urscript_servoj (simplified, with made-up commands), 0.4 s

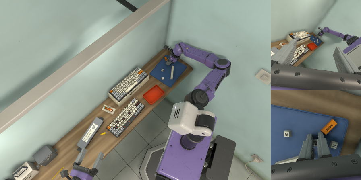R joints 106 112 53 87 78 62 -51, 330 -659 25, 30 4 -95, 12 -99 0, 15. L joints 141 88 43 116 152 70 -77, 432 206 385, 7 -99 -14, -90 -13 41, 94. Torso joints 825. Base. Camera 157 264 1376, 20 -40 -89, -91 -41 -3
right: servoj([1.8576, 1.9624, 0.9328, 1.5243, 1.3665, 1.0888, -0.8864])
right: rq_move(215)
left: servoj([2.4570, 1.5432, 0.7448, 2.0168, 2.6588, 1.2282, -1.3499])
left: rq_move(0)
set_torso([0.825])
set_base([0.000, 0.000, 0.0000])

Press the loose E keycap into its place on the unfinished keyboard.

right: servoj([1.8047, 2.0206, 1.0747, 1.6695, 1.2437, 1.1875, -0.7432])
right: rq_move(220)
left: servoj([2.4569, 1.5444, 0.7447, 2.0162, 2.6578, 1.2299, -1.3506])
set_base([0.000, 0.000, 0.0003])
